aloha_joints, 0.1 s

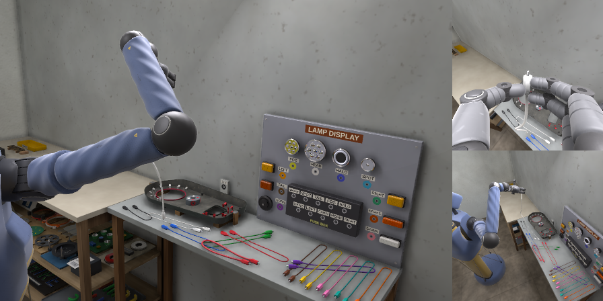R joints 58 131 -10 124 -65 19 -138, 431 -654 615, 82 -19 -53, -23 -97 0, 4, tips 0 -15 159, 15 13 160, -15 12 160. Torso joints 594. Base. Camera -1272 -596 832, 94 -19 -28, -19 -98 4
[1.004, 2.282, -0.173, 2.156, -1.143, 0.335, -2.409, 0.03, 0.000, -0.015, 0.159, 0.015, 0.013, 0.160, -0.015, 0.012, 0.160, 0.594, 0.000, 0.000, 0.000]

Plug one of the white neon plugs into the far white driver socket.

[0.991, 2.271, -0.167, 2.179, -1.136, 0.312, -2.381, 0.00, 0.000, 0.001, 0.150, 0.015, -0.003, 0.150, -0.015, -0.003, 0.151, 0.594, 0.000, 0.000, 0.000]
